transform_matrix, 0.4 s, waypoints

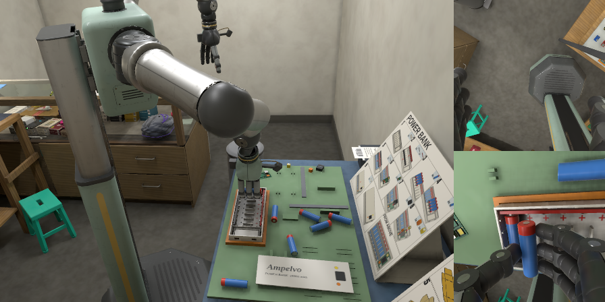R 337 -272 60, 11 22 -97, -47 -85 -24, 14, tips 0 -17 145, 23 15 146, 0 15 146, -23 15 146. L 415 298 302, 0 0 -100, 0 -100 0, 126, tips 0 76 145, 23 -74 147, 0 -74 147, -23 -74 147. Base. Camera 0 -1123 735, 26 83 -50, 94 -34 -7
right matrix: 0.877 -0.468 0.111 0.337 -0.481 -0.849 0.217 -0.272 -0.007 -0.244 -0.970 0.060; gripper: 0.014; thumb: 0.000 -0.017 0.145; index: 0.023 0.015 0.146; middle: 0.000 0.015 0.146; ring: -0.023 0.015 0.146
left matrix: 1.000 0.000 -0.002 0.415 0.000 -1.000 0.000 0.298 -0.002 0.000 -1.000 0.302; gripper: 0.126; thumb: 0.000 0.076 0.145; index: 0.023 -0.074 0.147; middle: 0.000 -0.074 0.147; ring: -0.023 -0.074 0.147
base: 0.000 0.000 0.000

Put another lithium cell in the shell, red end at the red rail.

right matrix: 0.876 -0.467 0.122 0.340 -0.482 -0.844 0.233 -0.266 -0.006 -0.263 -0.965 0.059; gripper: 0.000; thumb: 0.000 -0.007 0.141; index: 0.023 0.009 0.145; middle: 0.000 0.009 0.145; ring: -0.023 0.009 0.145
left matrix: 1.000 0.000 -0.002 0.414 0.000 -1.000 -0.001 0.298 -0.002 0.001 -1.000 0.302
